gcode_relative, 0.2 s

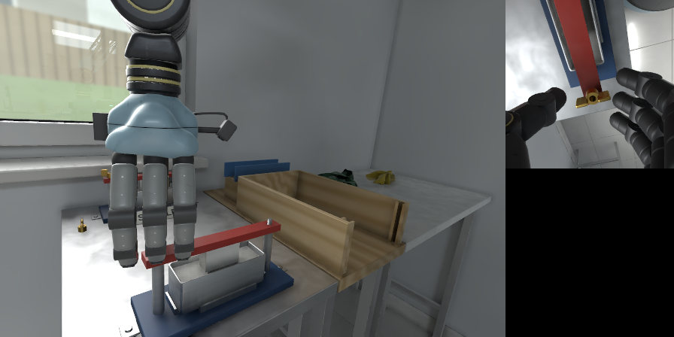R 614 161 985, -2 0 -100, -80 60 2, 55, tips 0 -40 176, 30 38 178, 0 38 178, -30 38 178. Camera 345 354 1147, 53 -82 -21, -83 -56 7

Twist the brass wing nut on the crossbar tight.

G91 G1 X-0.2 Y23.0 Z3.9 A0.0 B0.0 C0.0 S56.1
